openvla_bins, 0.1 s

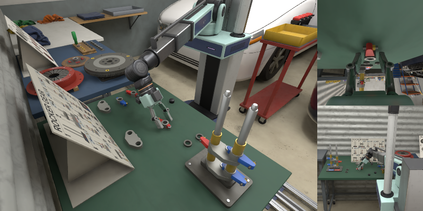R 23 65 714, 47 87 15, 66 -46 60, 45. Camera 1264, -2 -80 -60

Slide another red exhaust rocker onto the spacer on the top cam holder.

128 128 128 128 128 128 13
